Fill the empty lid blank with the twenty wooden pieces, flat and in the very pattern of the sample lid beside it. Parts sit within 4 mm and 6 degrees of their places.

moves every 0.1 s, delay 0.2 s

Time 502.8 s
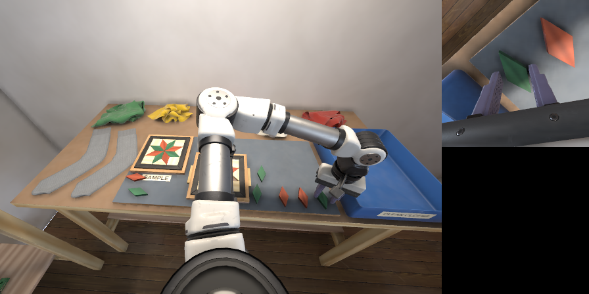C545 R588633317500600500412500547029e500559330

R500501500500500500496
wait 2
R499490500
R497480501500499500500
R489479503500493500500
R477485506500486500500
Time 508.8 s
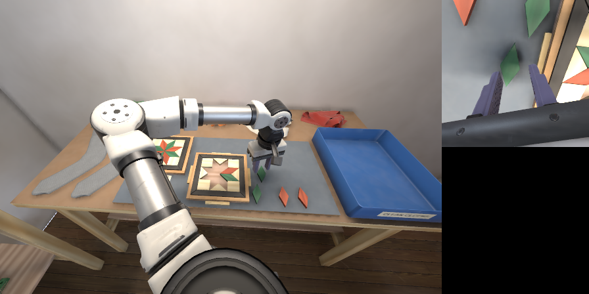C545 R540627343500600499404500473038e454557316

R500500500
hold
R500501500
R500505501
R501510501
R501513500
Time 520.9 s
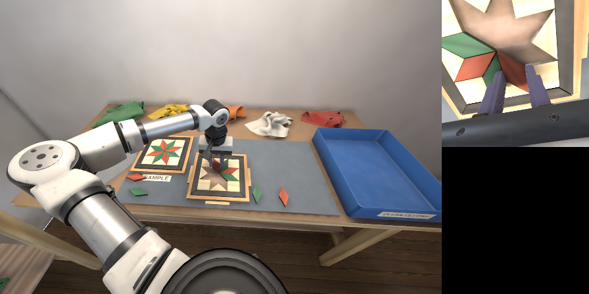C545 R497630351499600499400500506029e429564293

hold
hold
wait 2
R502492498
R506485496500500500504
R513484493500502500500
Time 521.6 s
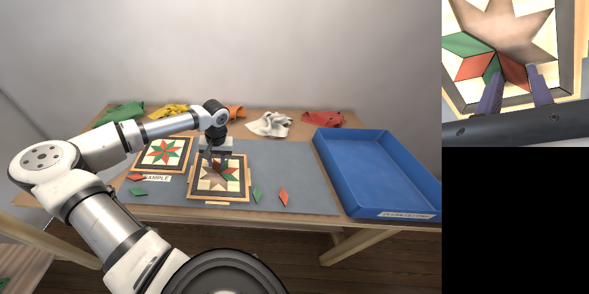C545 R497630351500600499400500506034e429564293

R522489489500506500500
R533494482500508500500
R543498477500509500500
R550499473500510499500
R552500472500511499500
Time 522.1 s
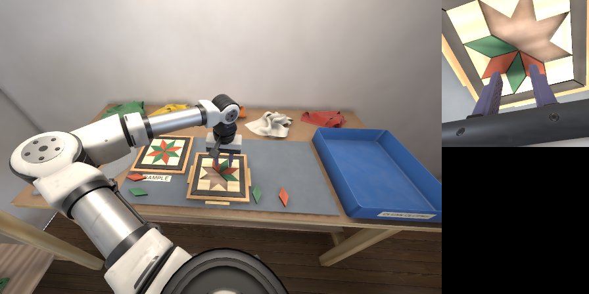C545 R511624343499600499401499516038e434560298

R553500472500510500500
R553500472500510500500e534499532
R552500472500510499500
R549501473500510499500
R543502477500509500500
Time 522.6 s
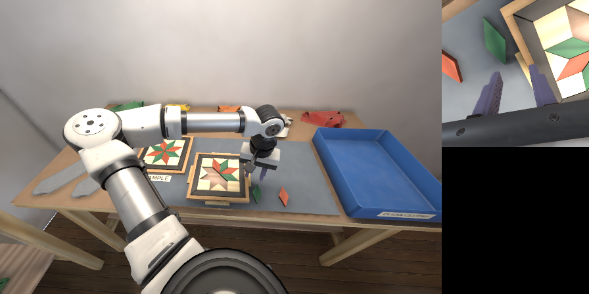C545 R536624330499600500405500532038e450559313

R535505481500509500500
R524507487500507499500
R514507492500504499500
R506505497
hold
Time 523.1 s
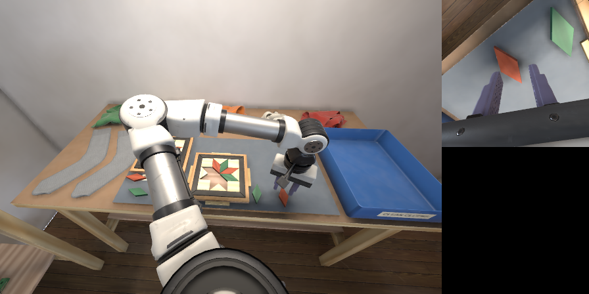C545 R555627320500600500411500546038e465558322

hold
hold
R500505500
R500511500499500500500
R500513500
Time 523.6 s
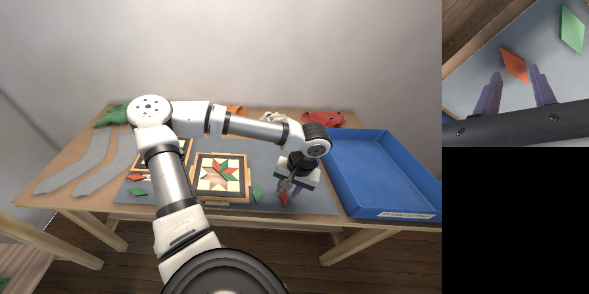C545 R555629320500600500411500546038e465559322

R500511500
R500508500
R500505500
hold
hold
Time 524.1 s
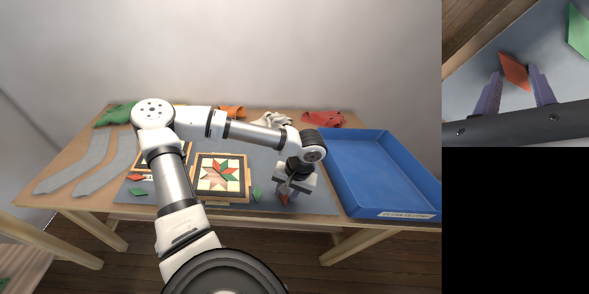C545 R555633320500600499411500546038e466562323

R500500500500500500488
hold
hold
hold
hold
hold
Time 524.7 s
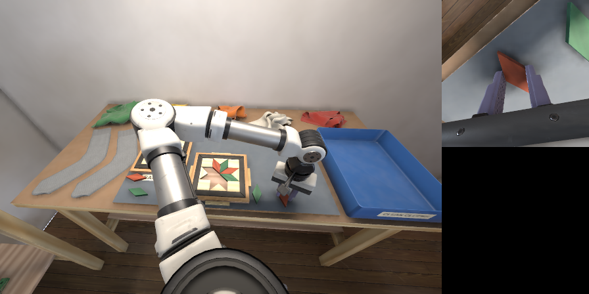C545 R555633320500600499411500546029e466562323

R500490500
R498480501
R489478503500497500500
R477484506500493500500
R463492509500490500500
R451497512500488500500e454502470
